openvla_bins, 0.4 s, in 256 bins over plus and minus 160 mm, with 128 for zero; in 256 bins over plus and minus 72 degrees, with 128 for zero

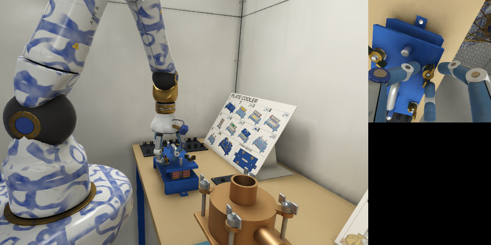R -59 112 674, -2 97 25, -99 2 -16, 32, tips 0 -25 146, 20 12 146, -20 12 146. Base. Camera 1232, 2 -97 -25

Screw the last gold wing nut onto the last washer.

121 127 127 127 128 128 64 128 128 128 128 128 128 128 128 128 128 128 128
